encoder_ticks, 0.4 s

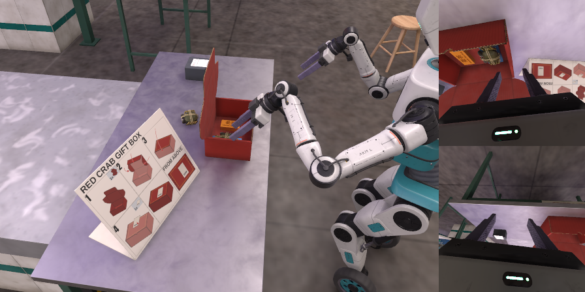R joints 41 7 -15 108 20 -104 5, 593 -132 159, 60 22 -76, -35 94 0, 90. L joints 53 52 -38 103 35 -94 57, 597 408 153, 56 31 -76, -49 87 0, 60. Torso joints 321. Base. Camera 55 1205 981, 45 -58 -69, -79 -61 0
2511,2126,1879,3278,2280,862,2105,90,2649,2639,1611,3218,2450,979,2697,60,321,0,0,2048

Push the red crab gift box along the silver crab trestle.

2511,2125,1879,3278,2280,862,2105,90,2606,2623,1595,3151,2412,1064,2692,26,321,0,0,2048
